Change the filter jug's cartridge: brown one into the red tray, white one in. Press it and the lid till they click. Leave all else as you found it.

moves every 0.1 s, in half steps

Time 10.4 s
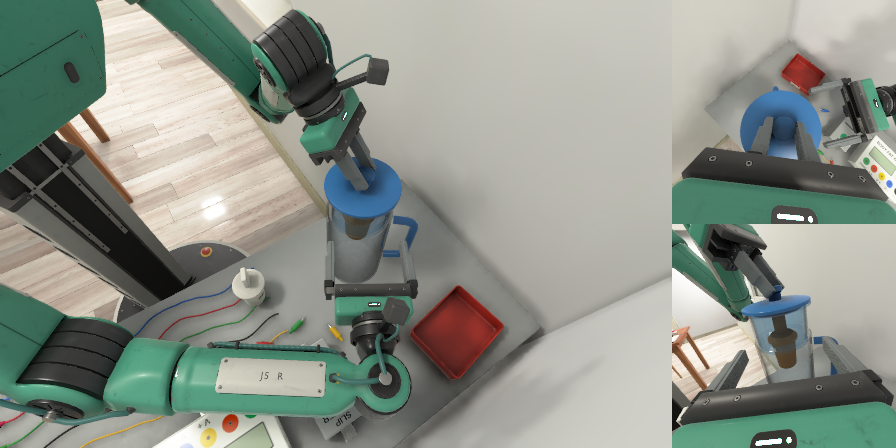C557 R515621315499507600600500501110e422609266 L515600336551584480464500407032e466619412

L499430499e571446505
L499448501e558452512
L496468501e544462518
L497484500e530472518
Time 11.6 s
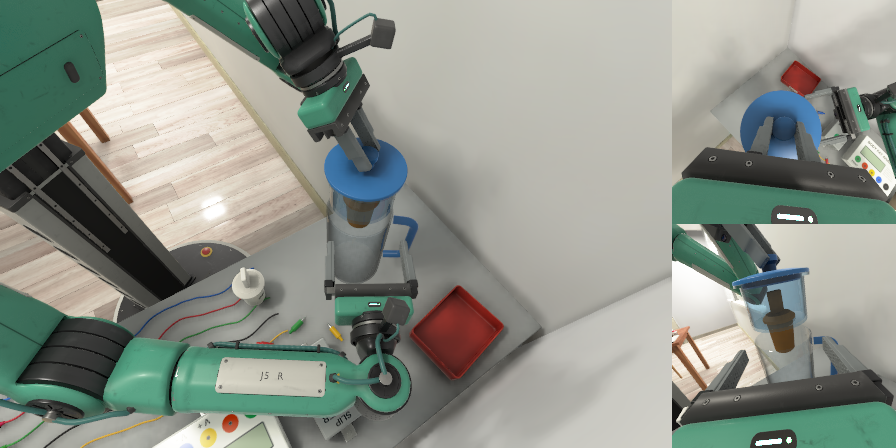C557 R515621315499507600600500501110e422609266 L515591337551584480464500407032e483604419

hold
R497498503
R493498518504500499500
R489498540508500500470
R488498564508500500500e496516544
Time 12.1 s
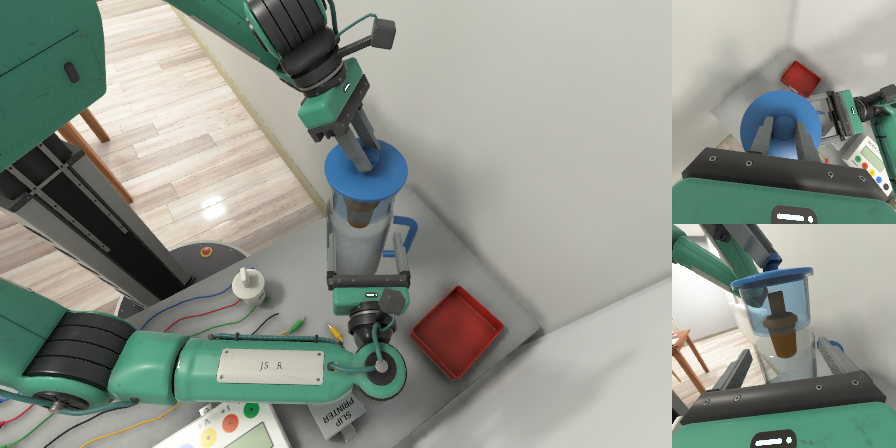C557 R514621321499503600600500501087e421611268 L515591337551584480464500407032e483604419

R490496579508500500500
R491496578
R494498564
R496498547
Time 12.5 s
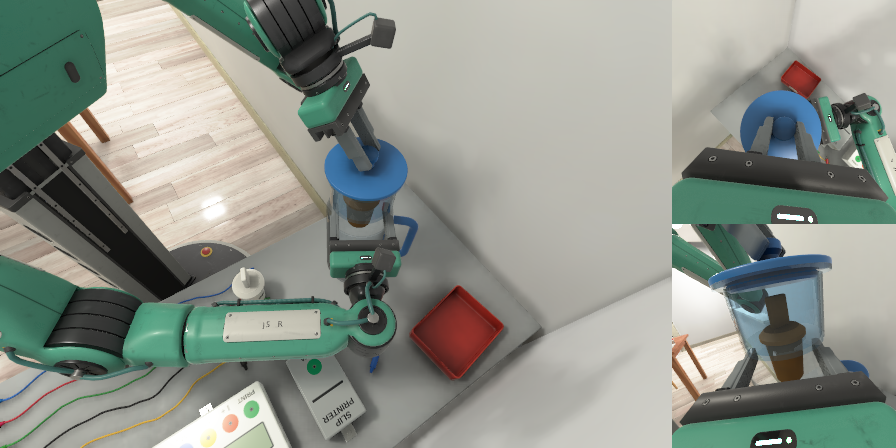C557 R513621336499500600600500501080e420614278 L516591337551584480464500407032e483604419

R496498533
R496498516
R496498504
hold
R497496500500500500460
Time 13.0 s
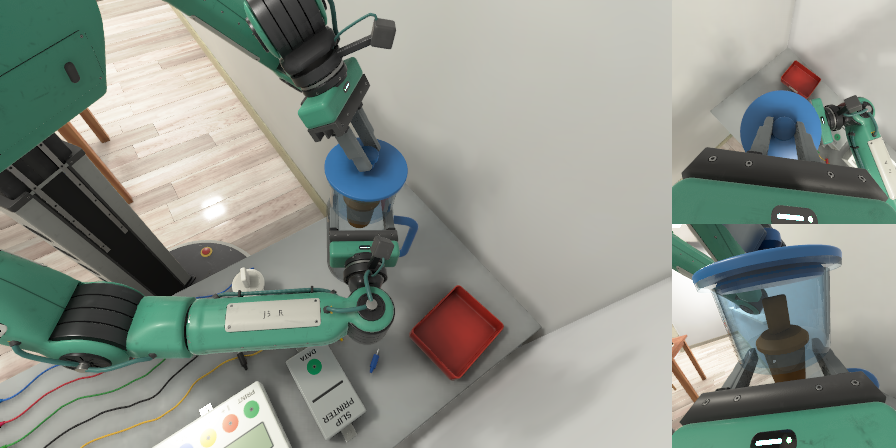C557 R513621340499500600600500501080e420614280 L516591337551584480464500407032e483604419

R499496499500500500460
R497498497501500499460
R496498499501500499460
R496498499500500500490
